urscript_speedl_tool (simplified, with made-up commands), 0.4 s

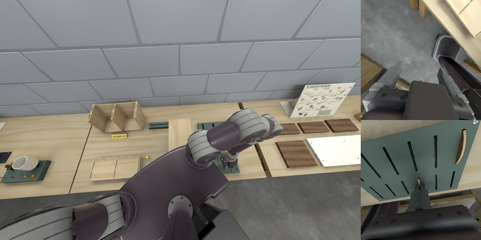R 326 920 135, 3 94 -34, 100 0 7, 2. L -474 659 -192, 0 100 0, 82 0 57, 94. Base. Head -34 60. Camera 1738, 0 87 50, 100 0 0

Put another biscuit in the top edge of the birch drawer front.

right: speedl(in_tool([-0.023, -0.031, -0.125, 0.00, 0.00, 0.00]), a=5)
right: rq_move(254)
left: speedl(in_tool([0.000, 0.000, 0.000, 0.00, 0.00, 0.00]), a=5)
left: rq_move(0)
set_base([0.000, 0.000, 0.000])
set_head([0.00, 0.00])
